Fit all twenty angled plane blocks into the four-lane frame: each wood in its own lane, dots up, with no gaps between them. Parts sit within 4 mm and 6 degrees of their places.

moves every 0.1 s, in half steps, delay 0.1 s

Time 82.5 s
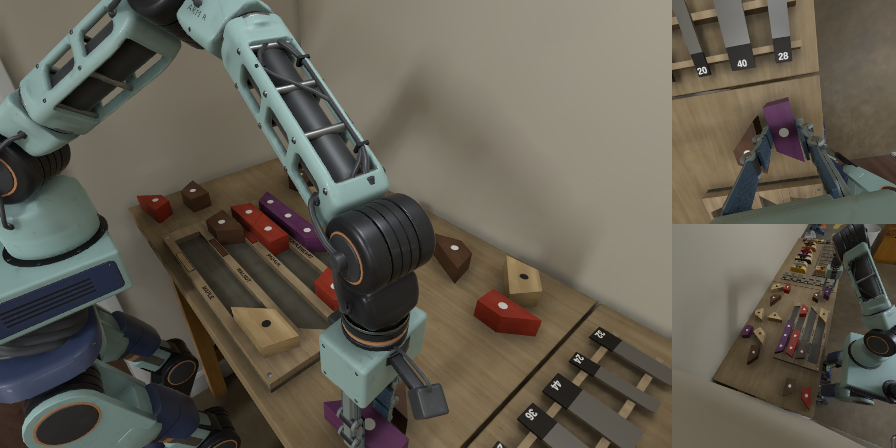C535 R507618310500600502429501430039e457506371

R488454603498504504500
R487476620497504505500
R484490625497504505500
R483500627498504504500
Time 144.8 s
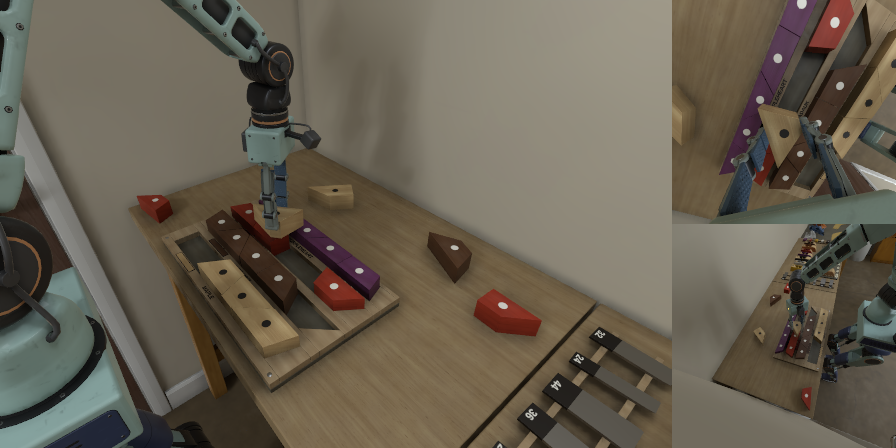C535 R463605409494600497476496403054e425479359

R386502470492564503500
R394506471493558501500
R419516475496548500500
R449530476496532500500
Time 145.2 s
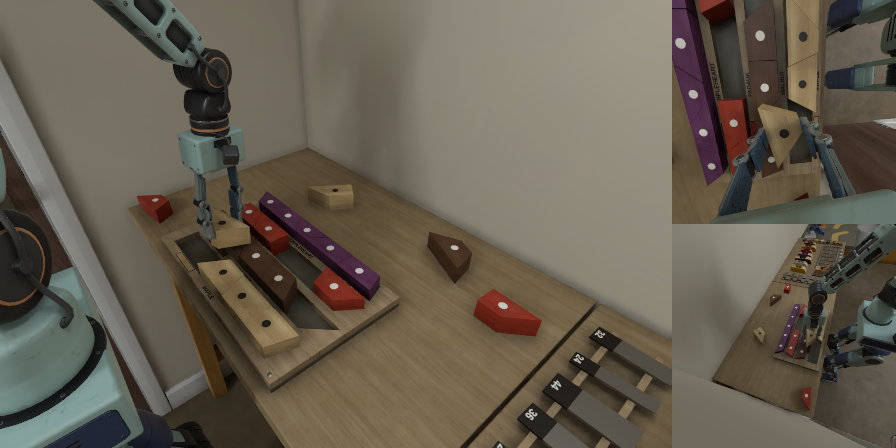C535 R438606402492600495434491426054e413474351

R478538481496518503500
R496536489
R503524495
hold
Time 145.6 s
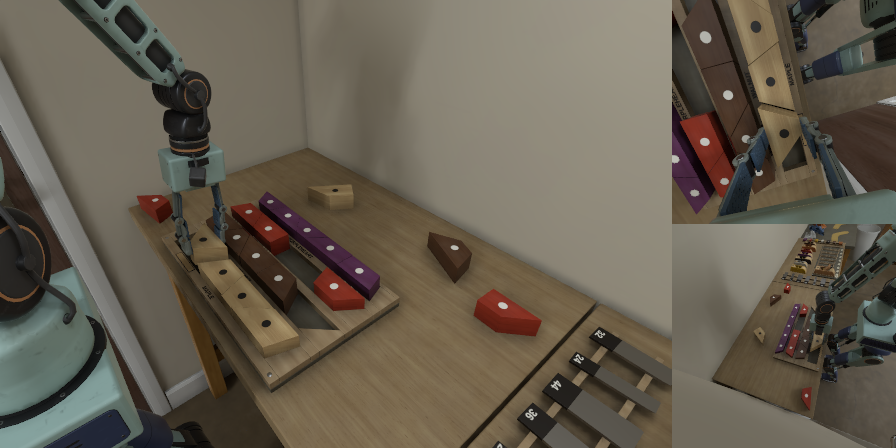C535 R431613398491599494423489437054e412475353

hold
hold
hold
R503506499499500497500
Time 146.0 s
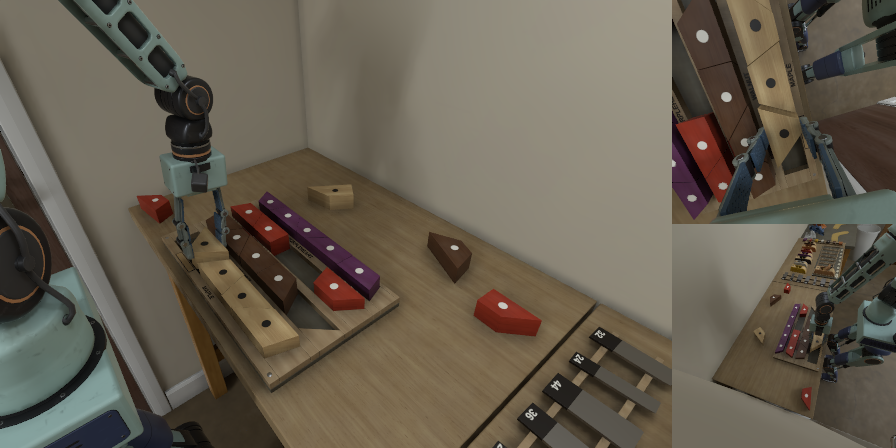C535 R431614397491599494423489437054e412475354

R503510499
R504512500
R506512501
R501512498505502494500
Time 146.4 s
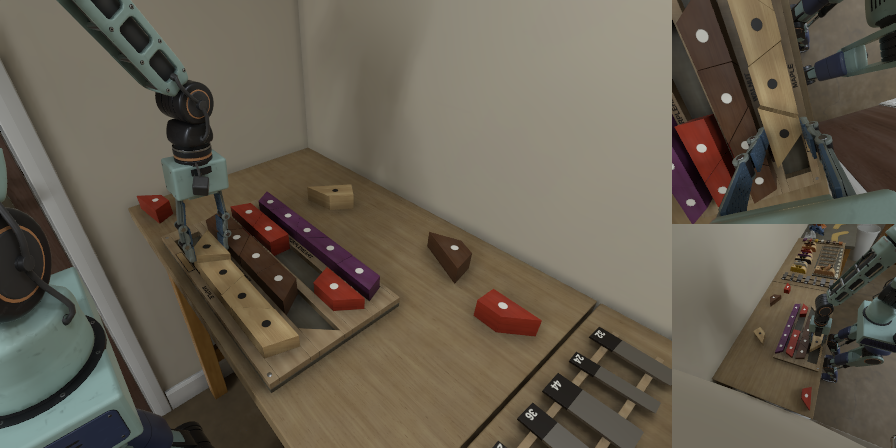C535 R432616397492599494423490437054e412476356

R497510496511500487500
R497510496510500489500
R497510496505500494500
R498506499
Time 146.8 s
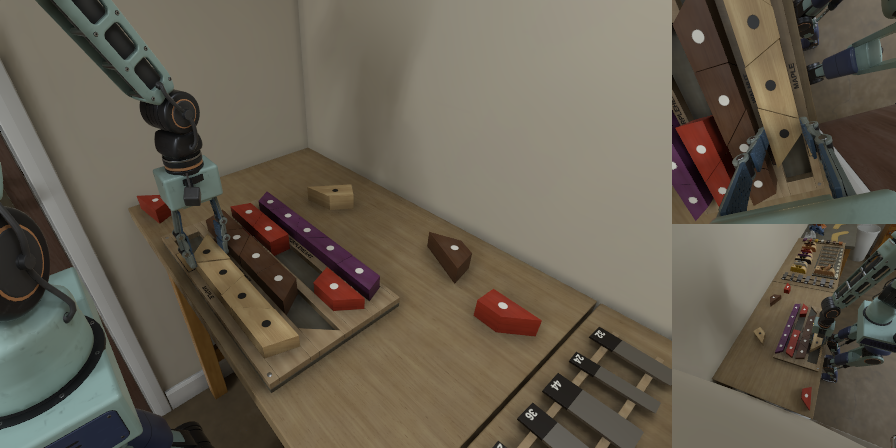C535 R432619396499600499422499438054e410475355

R498502499501500498500
hold
hold
R500502500500500500510
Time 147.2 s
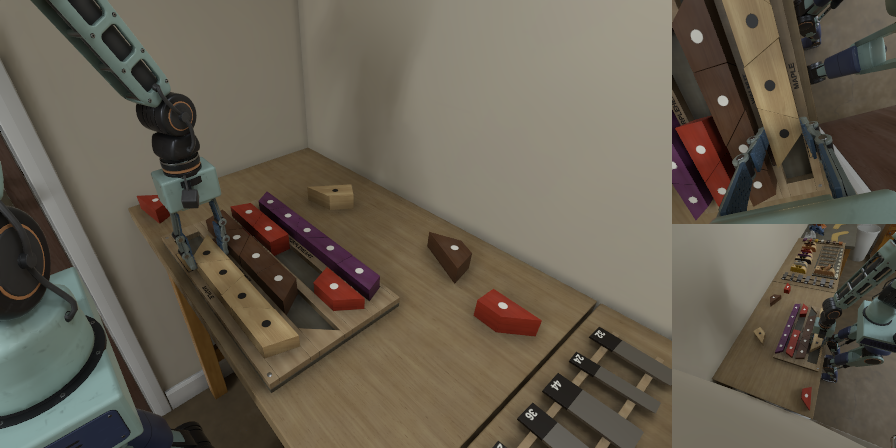C535 R431619396500600500422500438054e409475354

R500502500500500500505
hold
hold
R500498500
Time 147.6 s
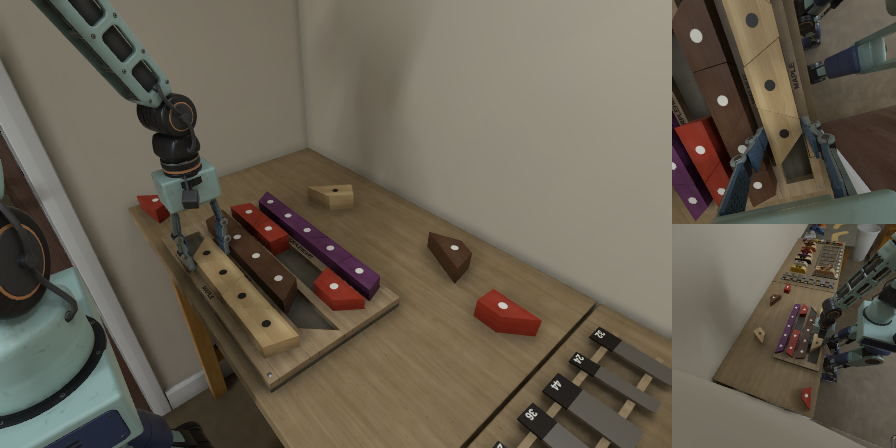C535 R431620396500600500422500438059e409475355

R500486500
R500474500
R505466504500498500500
R515466514500494500512
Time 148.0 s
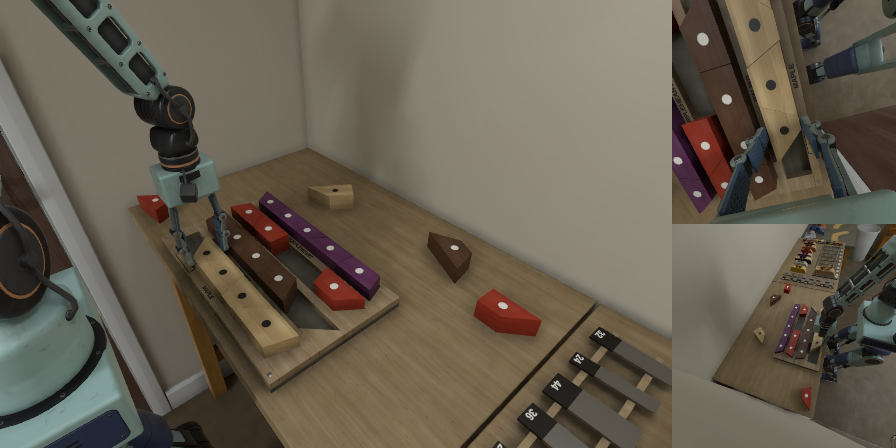C535 R431617396500600500422500437059e409474352

R534478536500484500500
R556490558500476500500
R576500577499468502500
R587502586499462502500
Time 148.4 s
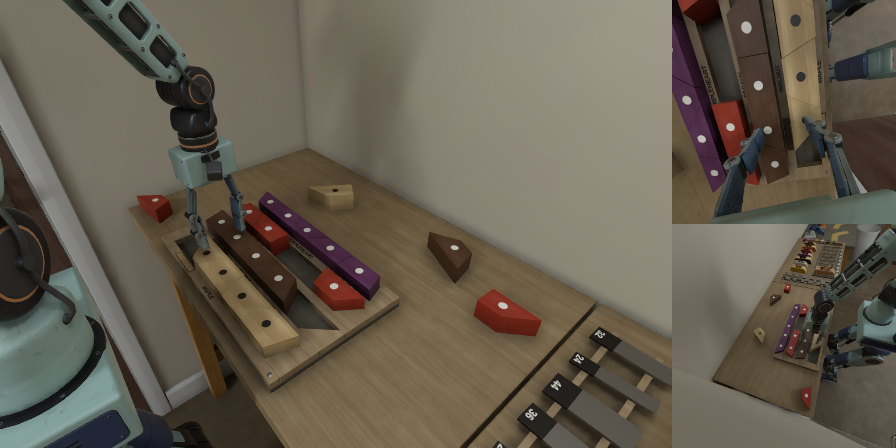C535 R438612404500600500429500429071e411475353

R589500592500460500500
R587500591503462499500
R589500592503462499500
R592500591502460501500
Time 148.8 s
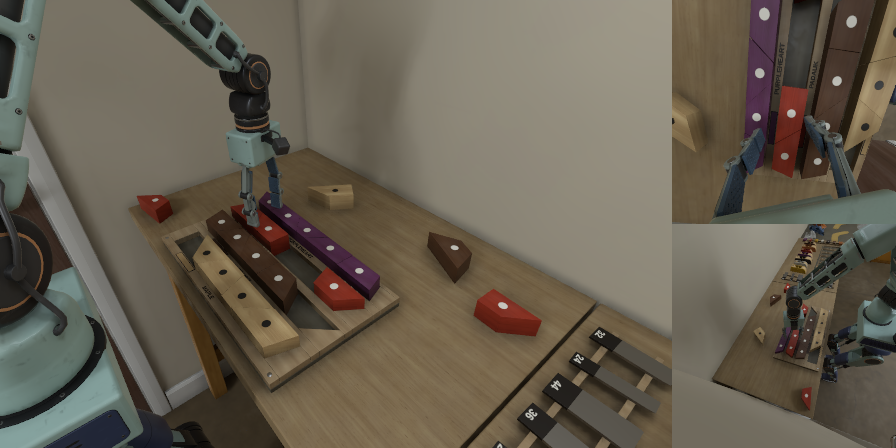C535 R460612426498600500456499410071e421484368

R591500592502460501500
R591500592503460499500
R589500592503462499500
R587502591503462499500
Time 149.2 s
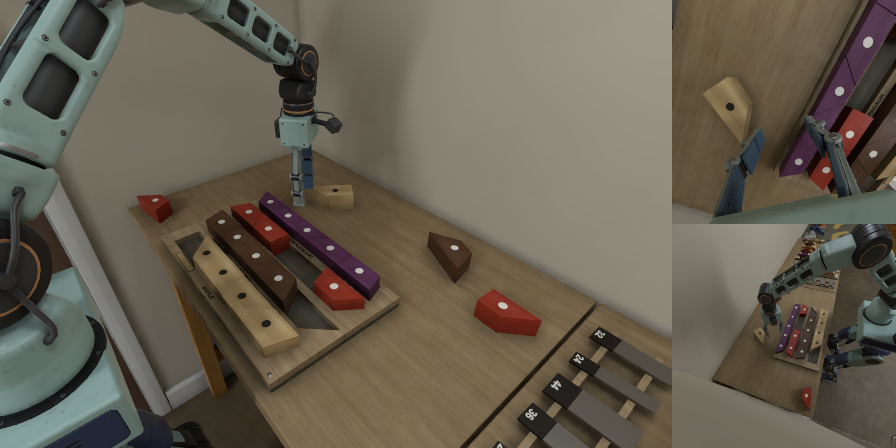C535 R477612443497600499481498402071e435499380

R573510575503470499500
R556516558503476499500
R532518535503486499500
R514516518
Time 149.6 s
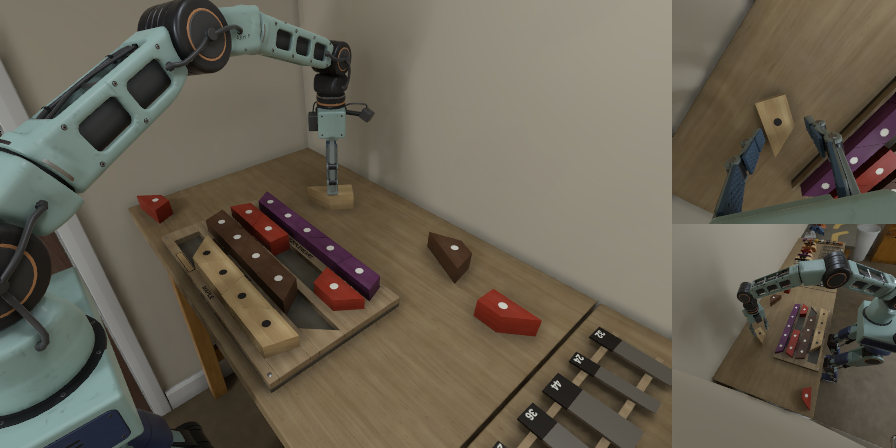C535 R494615460497600499506499400071e448521389

R504508506504498497500
hold
hold
hold
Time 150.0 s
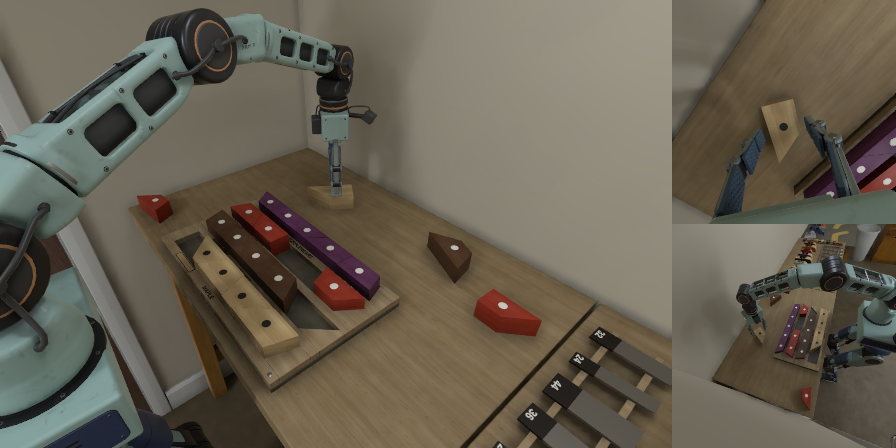C535 R495616461498600500508500400071e450525390

R500514500
R500526500502502501500
R500530500
R500522500500500500474
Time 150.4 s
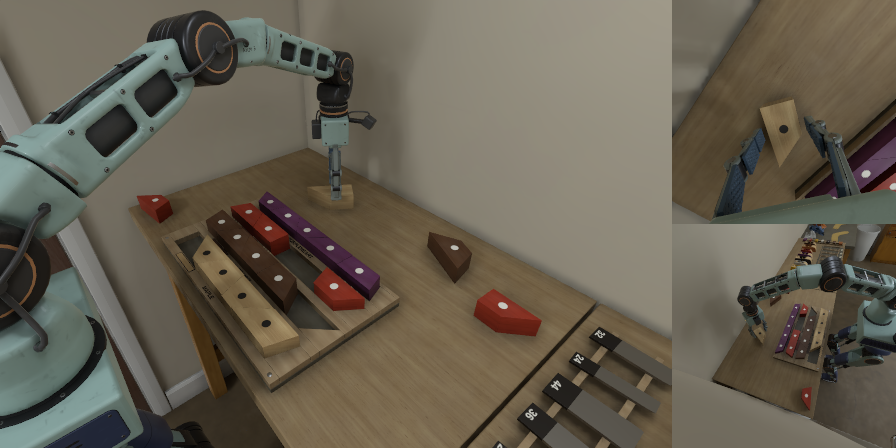C535 R495620461498600501507501400071e450526390

R500514500
hold
hold
hold
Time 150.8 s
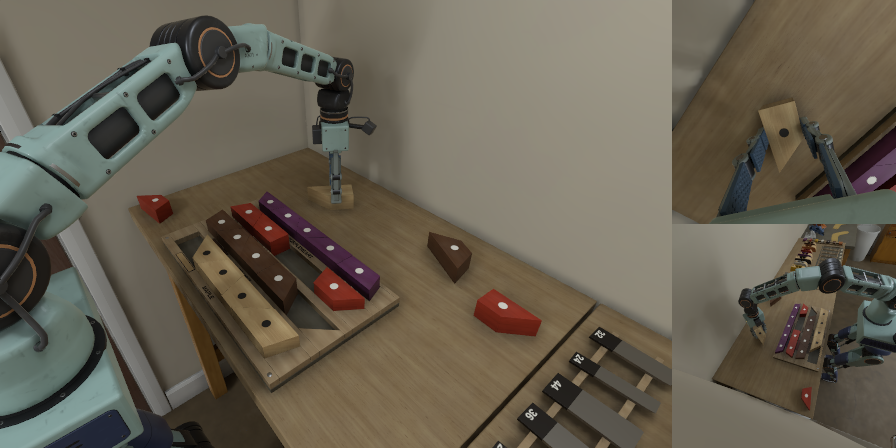C535 R495622461498600500507500400055e450527390

hold
hold
R500498500
R500494500
R500482500
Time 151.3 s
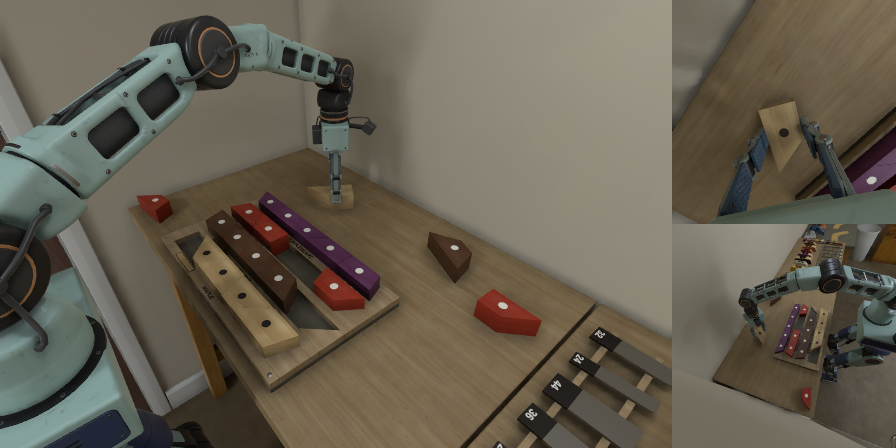C535 R495622461498600500507500400054e450527390

R496468498500498500500
R482448491500486500500
R463434480500472500500
R438436463501452498500
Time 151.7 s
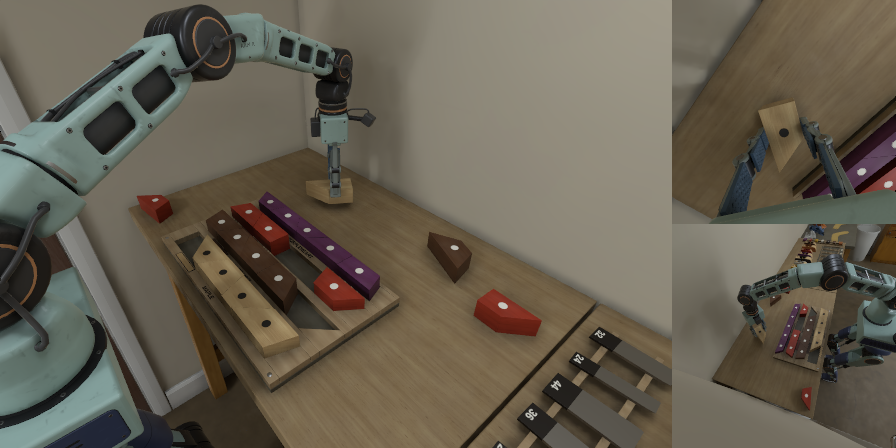C535 R494618461498600500509501400054e449522389

R417450451501436498500
R406474446499428497500
R403492443499424497500
R401500442497424496500
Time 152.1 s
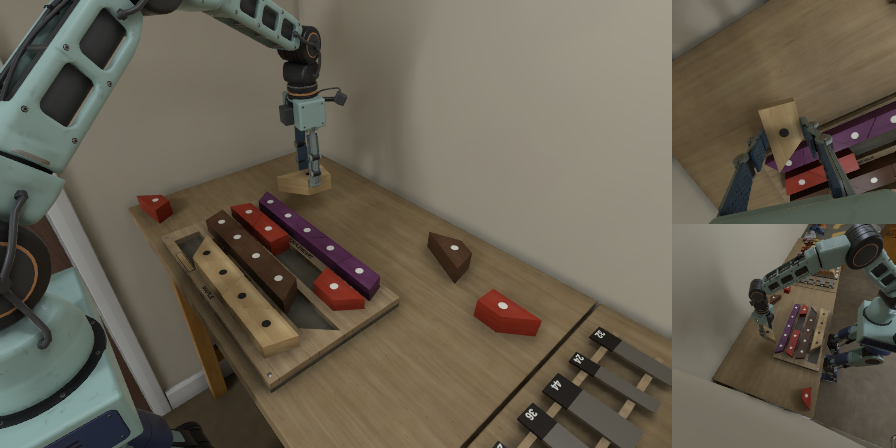C535 R477605451500600502553501415054e439500379

R401500442497424496500e456442452
R401500442497424496500
R401500442497422496500
R401498442498422495500
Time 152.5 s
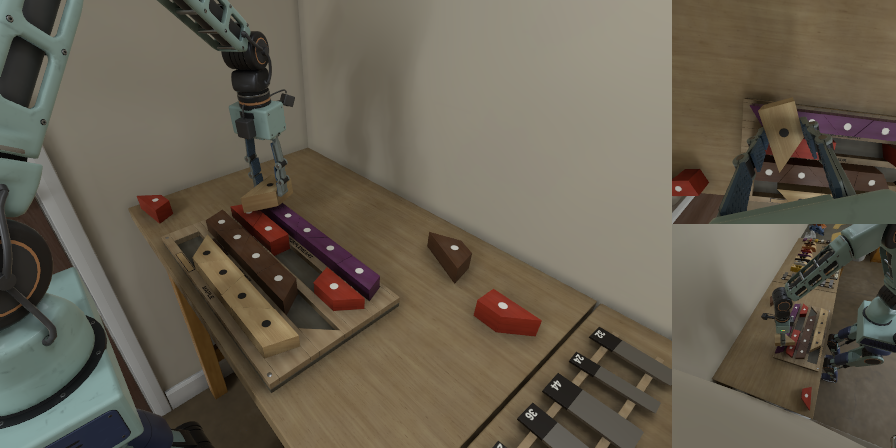C535 R458606440502600502588499452054e430486368

R401498442496424494500
R403498443495426496500
R403500443495424496500
R411504446496430494500
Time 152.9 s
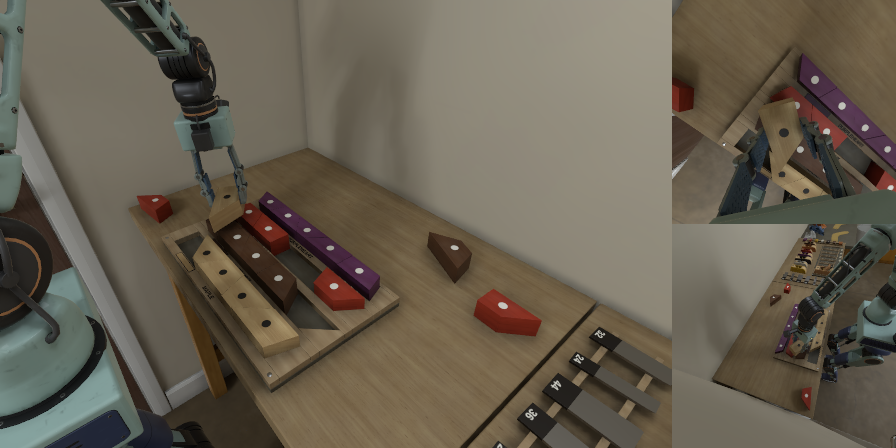C535 R434605425506600503599494515054e422477357

R423510452496440494500
R446524461497454496500
R473536469496472498500
R492538480497488501500
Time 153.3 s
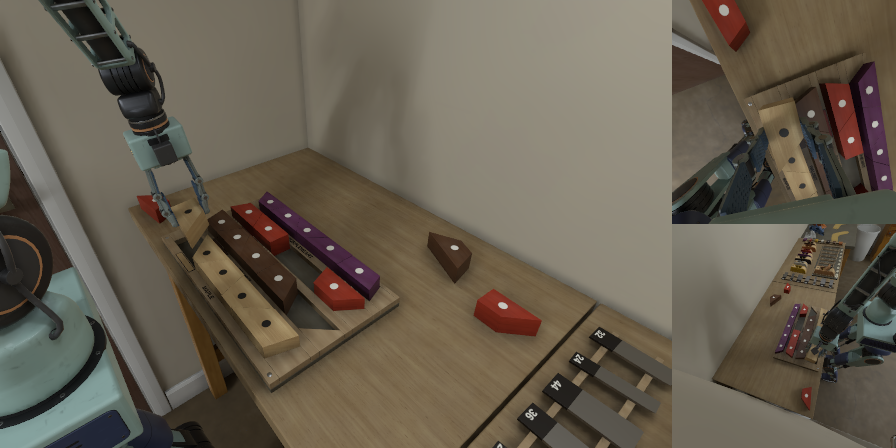C535 R418608414509599505581490558054e417474351

R503532490
R504516495
hold
hold
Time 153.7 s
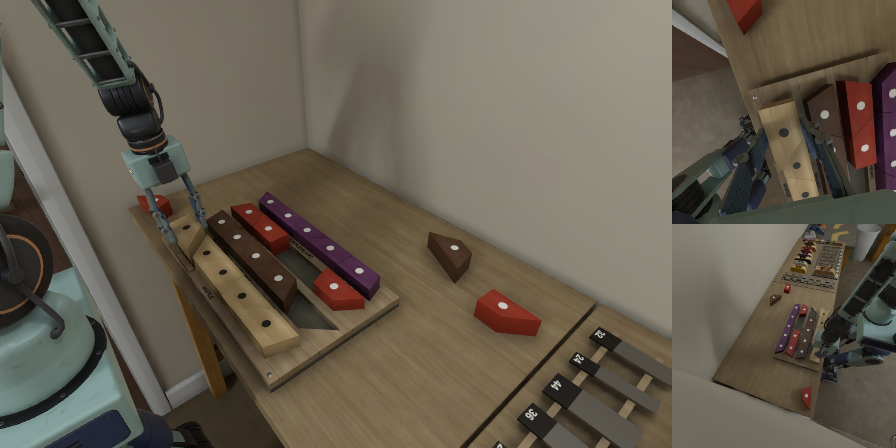C535 R417615412508600504578491562054e418476354

hold
hold
R500500500
R503502499
R505504498
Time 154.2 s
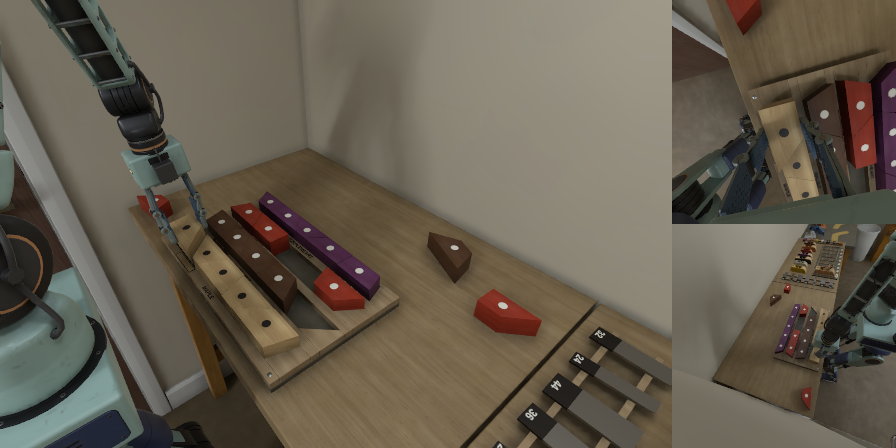C535 R417615412508600505578491562054e418476354

R506506496
R504506497
R499508497
R497512496
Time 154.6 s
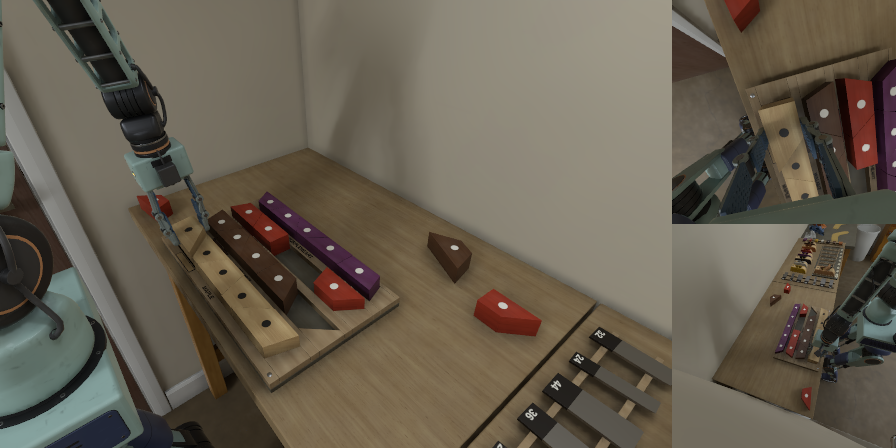C535 R418616411508600505578491562054e418476355

R498516495496500500500
R500518500490498506500
R505518504489498510500
R504520506491500509500
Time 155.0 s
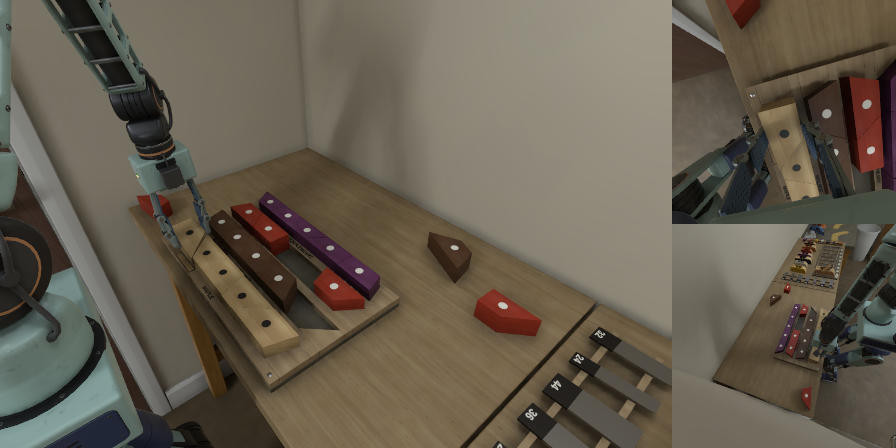C535 R419617411505600503578494562054e420477357

R503520504496502505500
hold
hold
R501494503
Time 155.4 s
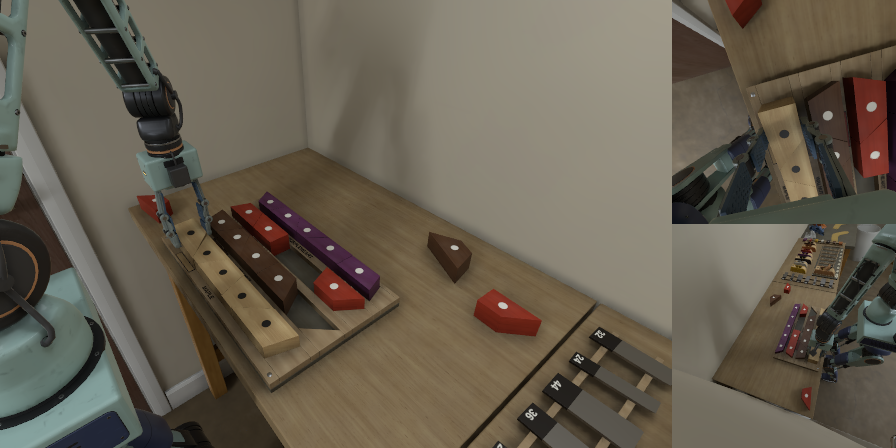C535 R419618411500600498578501563054e424479359

R501474503
R500472500498500499500
hold
hold
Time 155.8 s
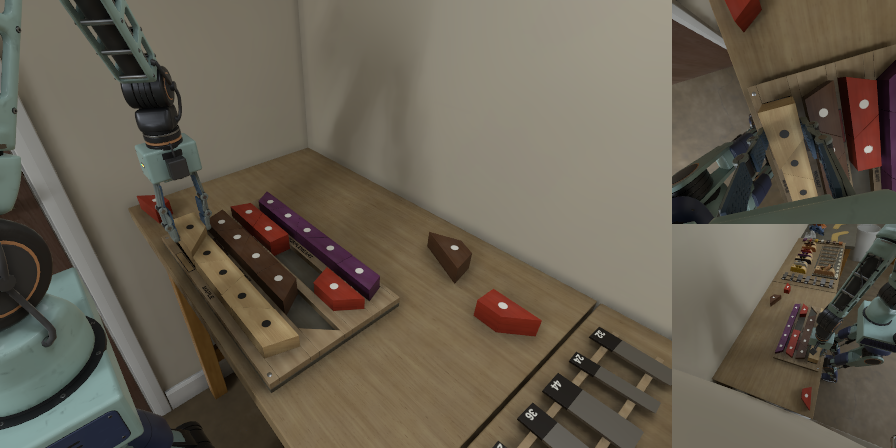C535 R419614411500600498578501562054e424477356

hold
R496500503500500491500
R492502503497500483500
R489504504497500479500
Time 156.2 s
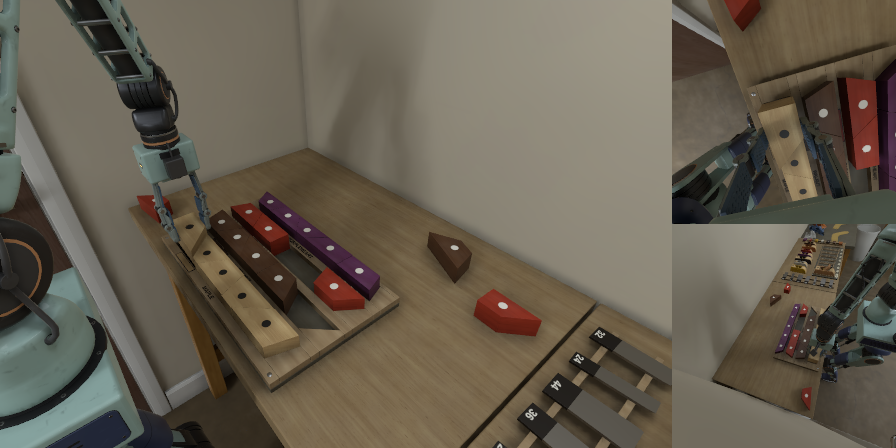C535 R419614412504600497578498562054e422477357

R492504503499500479500
R498504499499500488500
R503504495
R504506495
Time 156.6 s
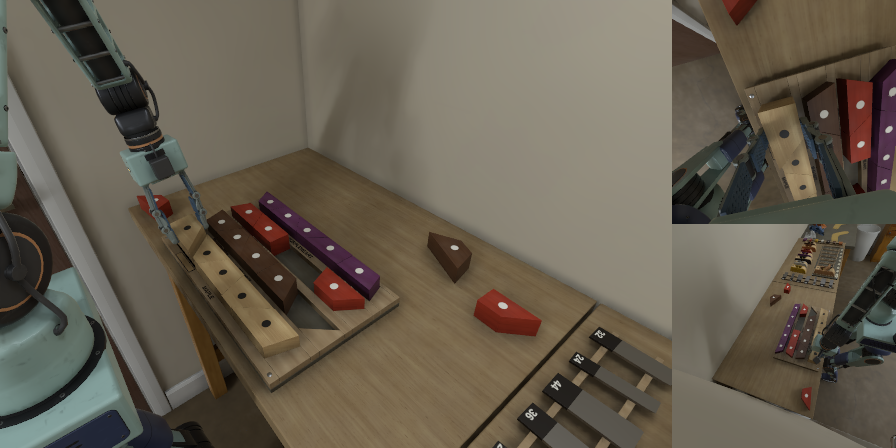C535 R417615412516599495578490562054e415478360

R501508498500500500500
R497508496
R497510496
R501510498495500506500
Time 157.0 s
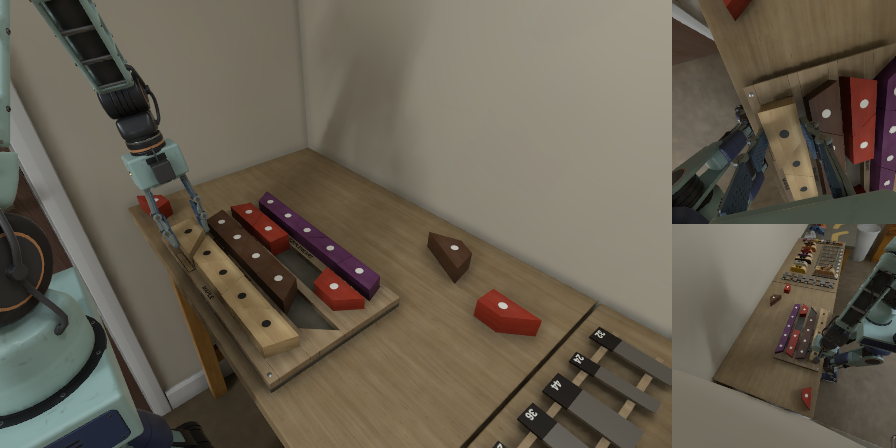C535 R418617411516599495578490562054e415479360

R505512504490500511500
R505514504490500511500
R503512504494500508500
R502506501
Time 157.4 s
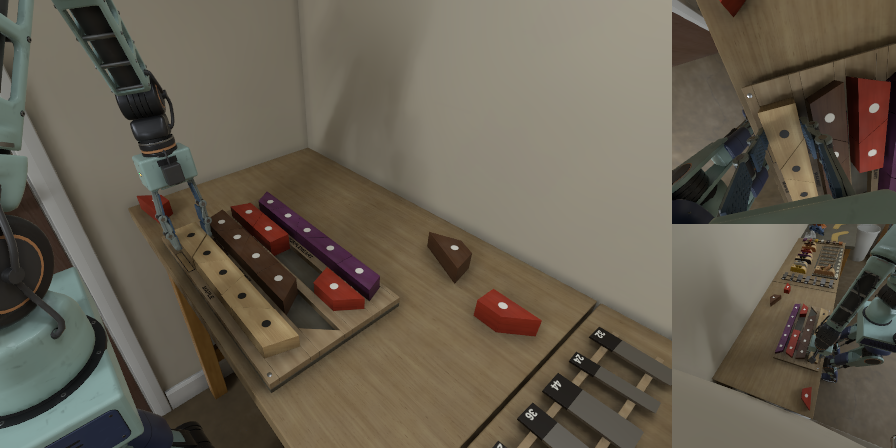C535 R418620412509599489578500563054e419481364

hold
hold
R500500500
hold
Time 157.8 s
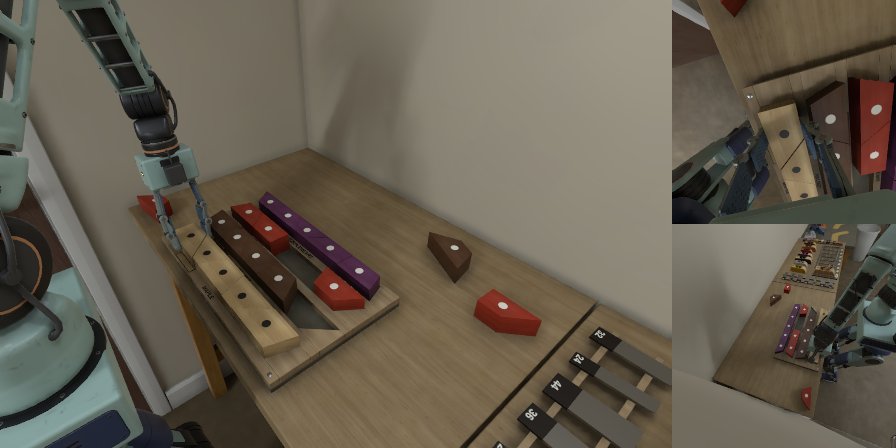C535 R418620412508599489578501563054e421482365

hold
hold
R500500500500500500510
R500500500500500500505
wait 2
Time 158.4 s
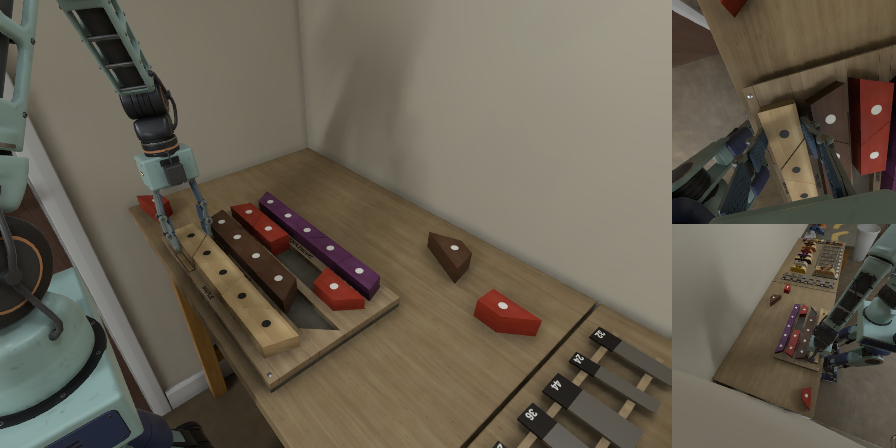C535 R418620412508599489578501563057e421482365

R500496500
R502484501
R500472504
R491464514500498500500
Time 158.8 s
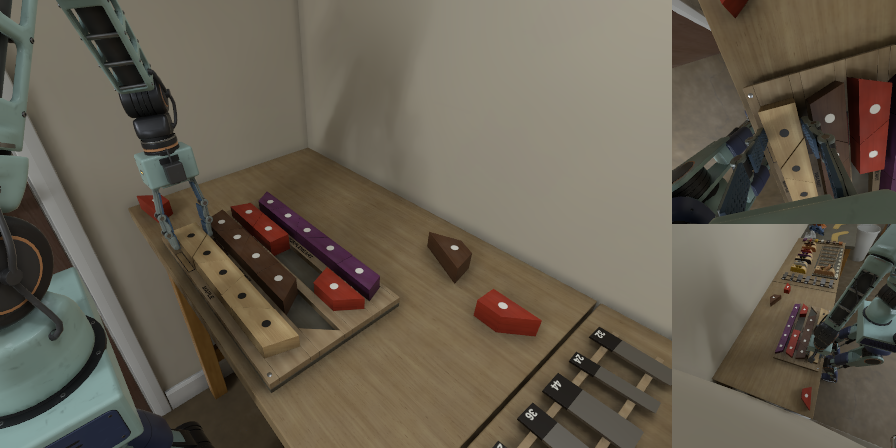C535 R418618412508599489578501563059e421481364

R476466526502496501503
R458482546503496504503
R445494564503494504500
R436502574505494504500
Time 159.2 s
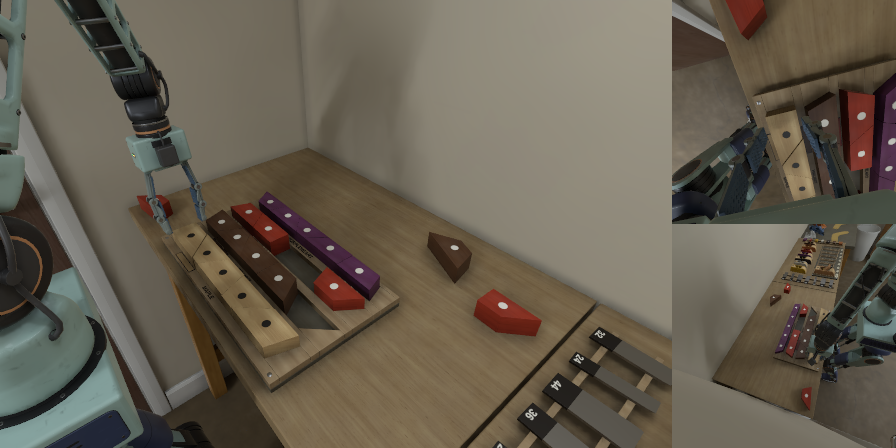C535 R413612418507599491577501564062e419481363

R432500578506494505500
R431500580506492505500
R430500582506492505500
R432502578505492504500
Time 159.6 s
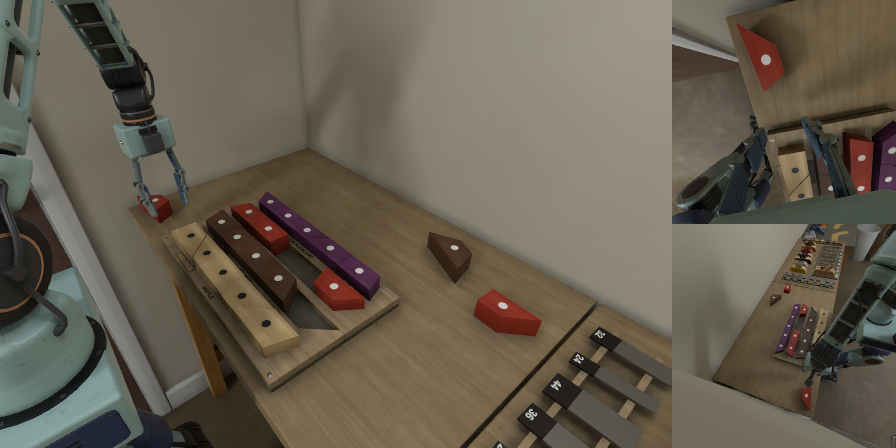C535 R399612435504600494573501568062e416488373

R437504572506492505500
R447512559
R464516543505496503500
R482520524
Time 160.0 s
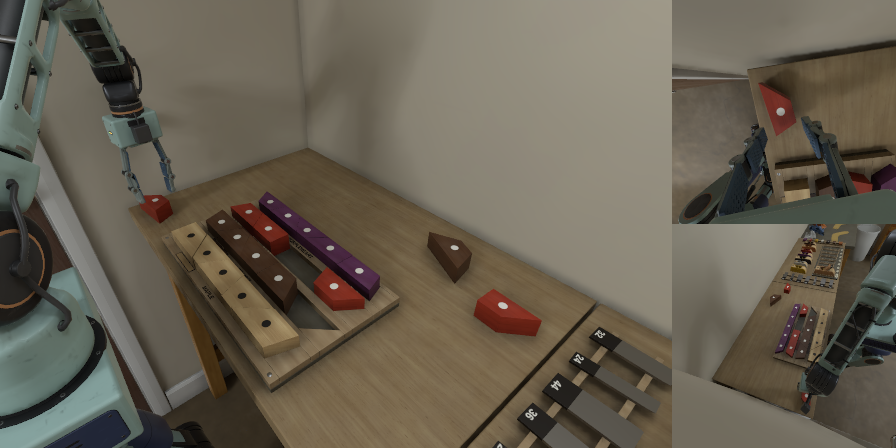C535 R385613450501600496570502572062e411497382

R493516510
hold
R500502500
hold
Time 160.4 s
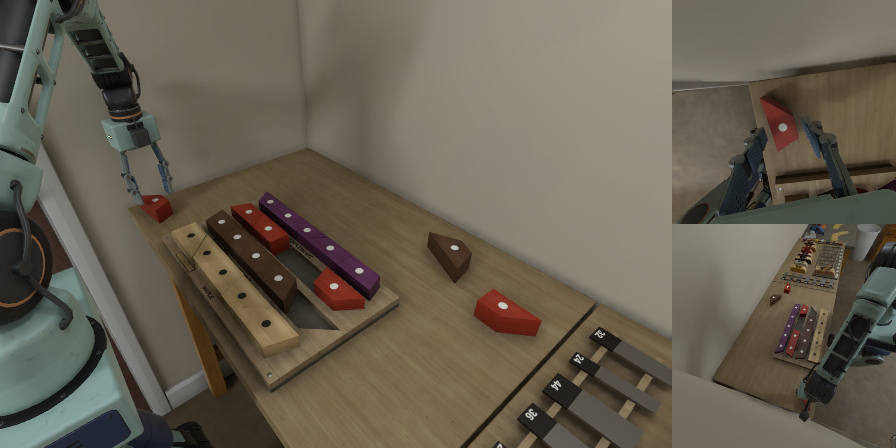C535 R383616453501600498569501573062e410500385

hold
R499512497
R499522497
R499528497
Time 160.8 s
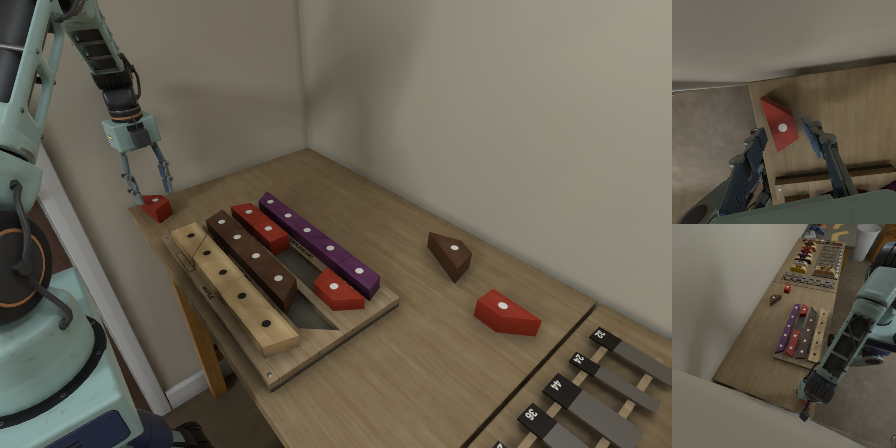C535 R383617453501600498569501573062e410500385

R500522500499500502473
R500514500
hold
hold
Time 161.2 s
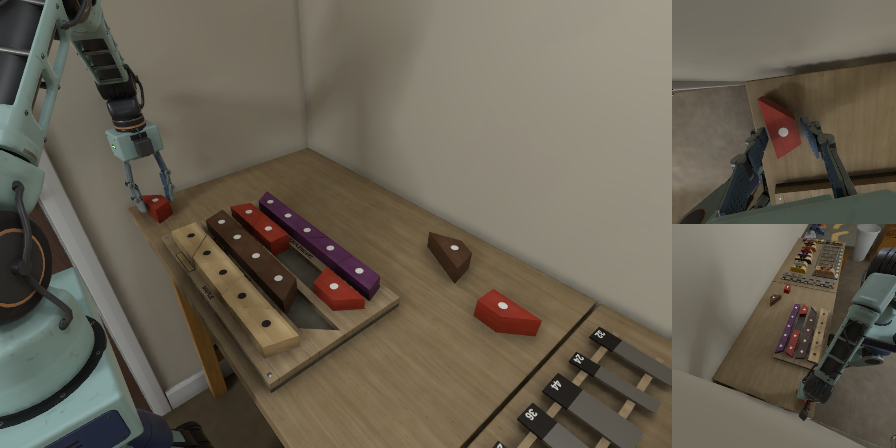C535 R383622453500600498569502573054e410503387

hold
hold
hold
R500498500
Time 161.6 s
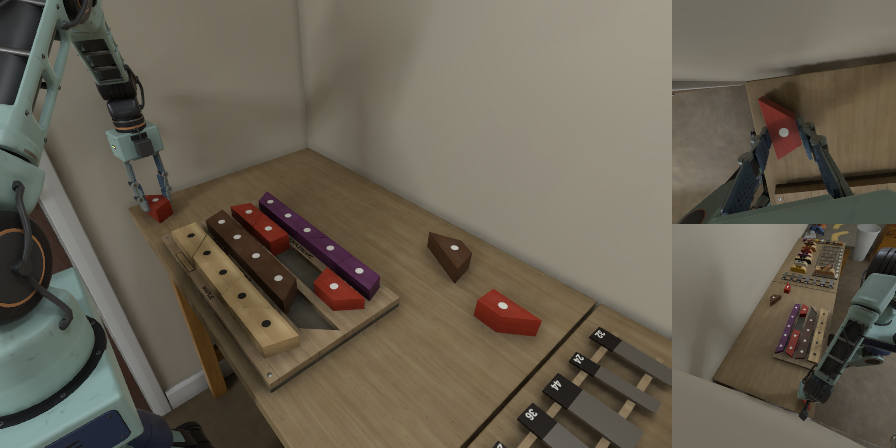C535 R383622453500600498569502573044e410503387

R500494500
R500482500
R504468497
R519448487
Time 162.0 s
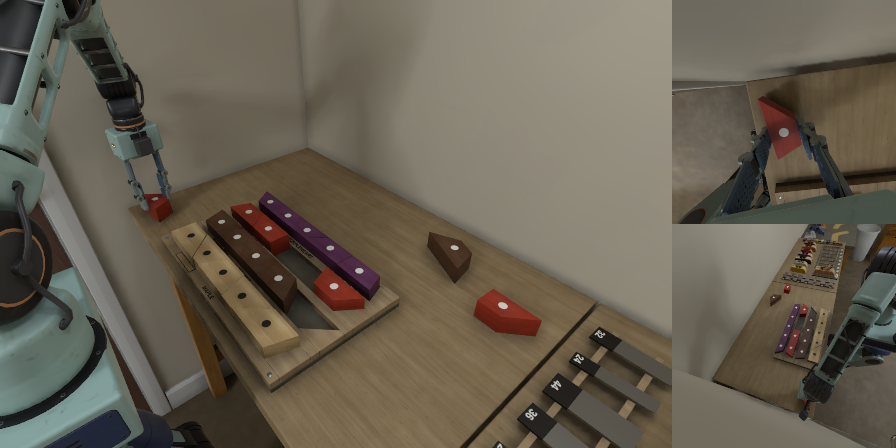C535 R383621453500600498569502573044e410502386

R541436475500502500500
R567438457499504502500
R588454442496504503500
R602474436496504503500
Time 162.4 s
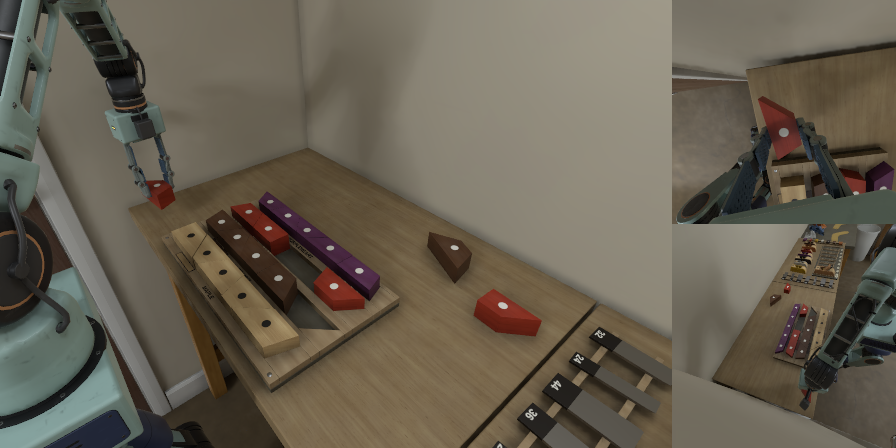C535 R389610449500600499569501572044e415492377

R604492435496504503500
R608500432495504502500
R607500434496504500500
R605500433497504501500
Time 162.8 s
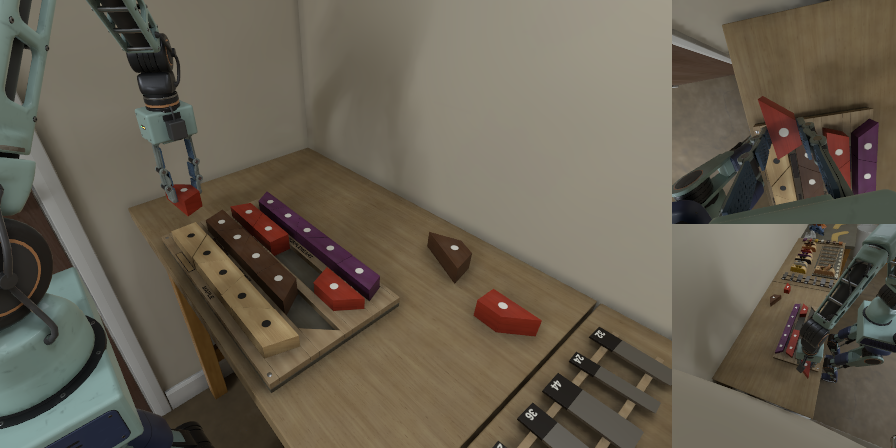C535 R414605433497600497572504570044e426483365

R605500433497504501500
R605500433496504503500
R605498433496504503500
R605498433496504500500
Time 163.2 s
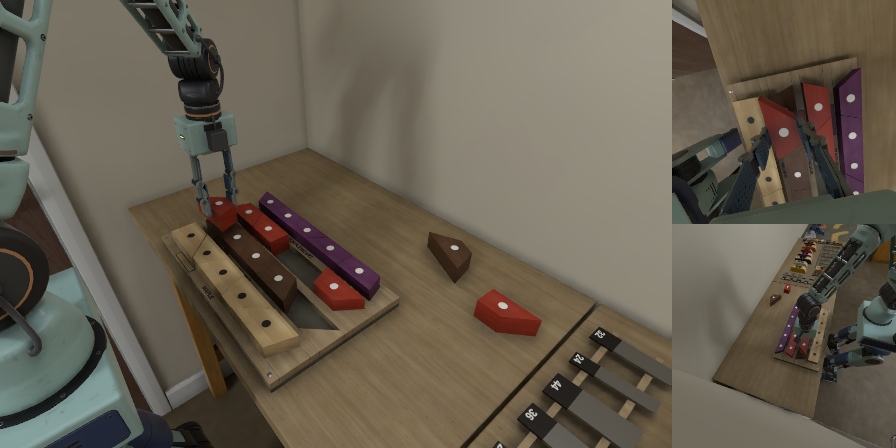C535 R437605418495600496574507567044e434479355

R608500432496504500500
R605500433497504501500
R606500431496504503500
R597502436497504501500
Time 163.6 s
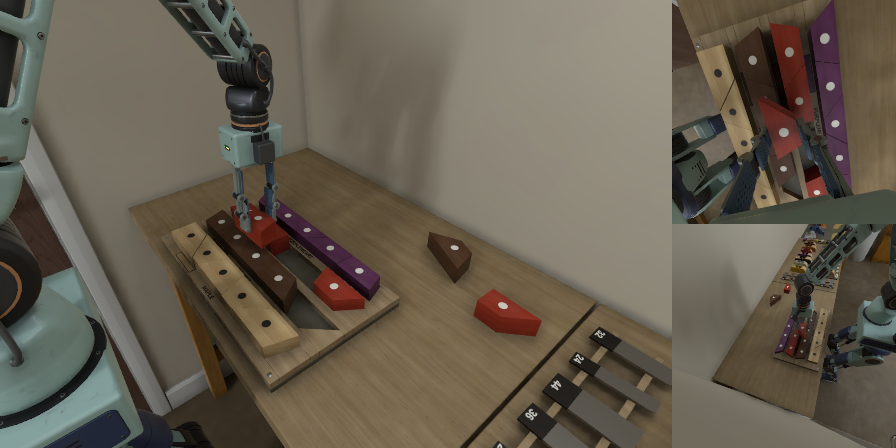C535 R460605404493600494576509565044e441477347

R589510443497504501500
R569526453
R547538467
R526540479
